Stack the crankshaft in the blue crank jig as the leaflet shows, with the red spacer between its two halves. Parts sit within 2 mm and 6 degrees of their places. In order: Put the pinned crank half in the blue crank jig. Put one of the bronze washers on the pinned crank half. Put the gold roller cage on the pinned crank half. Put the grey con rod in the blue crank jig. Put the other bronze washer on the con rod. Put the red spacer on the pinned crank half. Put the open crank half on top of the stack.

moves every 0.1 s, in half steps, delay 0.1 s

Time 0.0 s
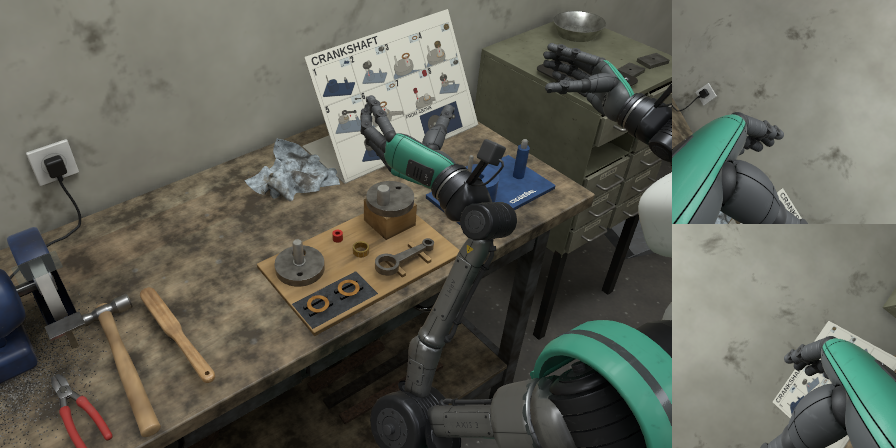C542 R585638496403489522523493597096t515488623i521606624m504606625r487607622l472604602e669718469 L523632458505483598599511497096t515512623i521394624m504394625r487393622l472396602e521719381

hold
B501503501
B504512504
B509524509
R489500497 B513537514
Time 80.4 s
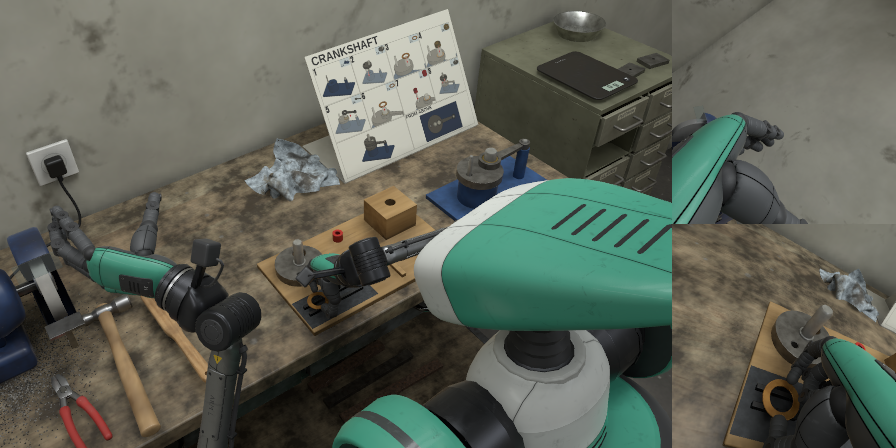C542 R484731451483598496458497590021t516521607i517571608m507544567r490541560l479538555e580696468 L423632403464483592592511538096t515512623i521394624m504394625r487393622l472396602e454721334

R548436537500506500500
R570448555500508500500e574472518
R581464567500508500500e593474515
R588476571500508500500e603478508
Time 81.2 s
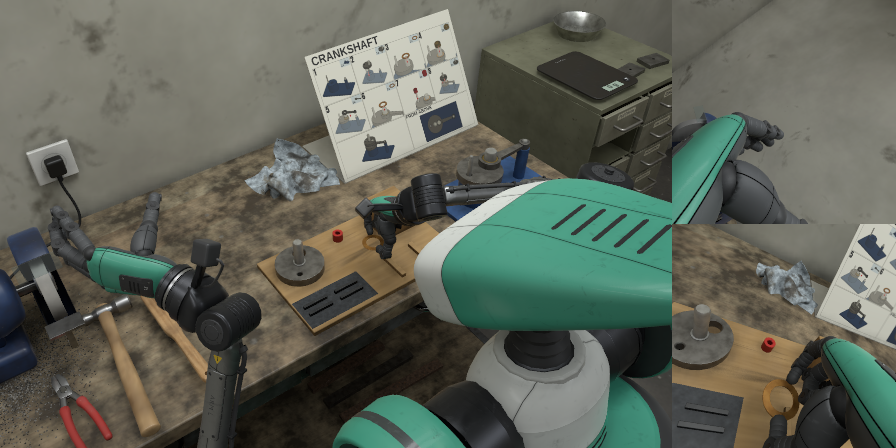C542 R512715475482598497467497594021t516521607i517571608m507544567r490541560l479538555e609687471 L423632403464483592592511538096t515512623i521394624m504394625r487393622l472396602e454721335

R587478570500508500500
R587478570500510500500
R587478570499510499500
R586478573500510497500
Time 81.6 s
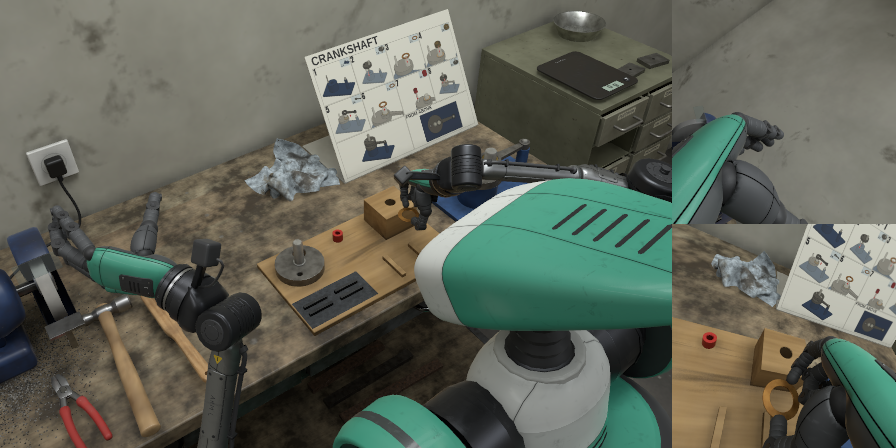C542 R530711489482598498473497596021t516521607i517571608m507544567r490541560l479538555e628682466 L424631403464483592592511538096t515512623i521394624m504394625r487393622l472396602e454721334

R586478573501508499500
R587478570500508500500
R587478570500510500500
R587478570500510500500
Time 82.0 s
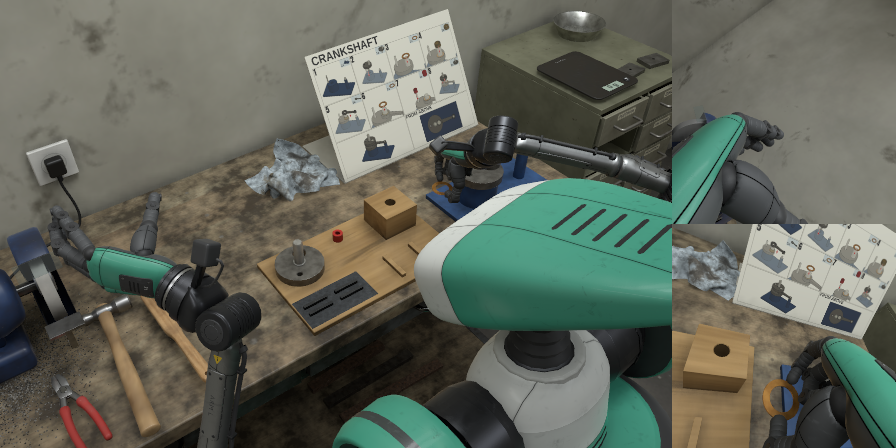C542 R548706504482598499479497598021t516521607i517571608m507544567r490541560l479538555e642676458 L424631403464483592592511538096t515512623i521394624m504394625r487393622l472396602e454721334

R587478570500510500500
R588478571500510500500
R584480572500508500500
R574490576500508500500
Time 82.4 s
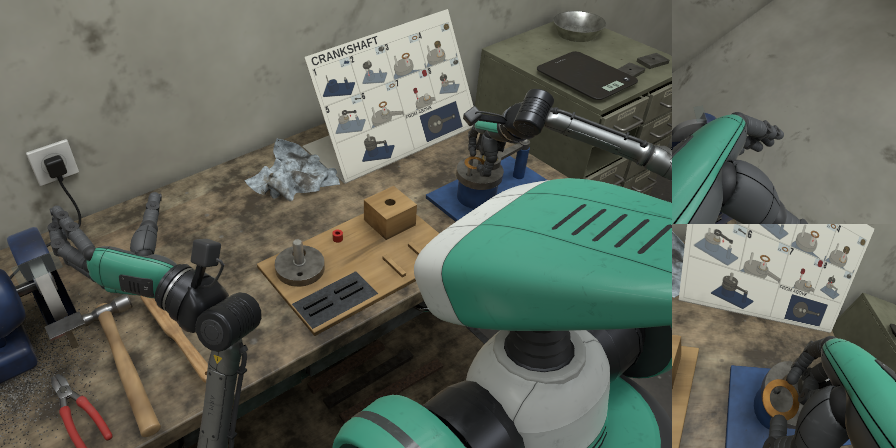C542 R565702519482598500486497599021t516521607i517571608m507544567r490541560l479538555e649672451 L424632403464483592592511538096t515512623i521394624m504394625r487393622l472396602e454721334

R559502576501510499500
R536514565501508499500
R517518547501506499500
R503512524
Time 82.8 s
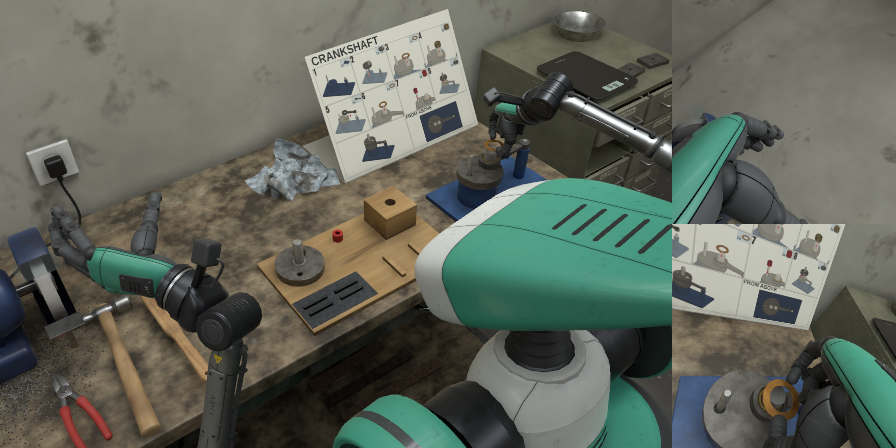C542 R576703533483598501491497600021t516521607i517571608m507544567r490541560l479538555e650672450 L424632403464483592592511538096t515512623i521394624m504394625r487393622l472396602e454721334

hold
hold
hold
R500500500
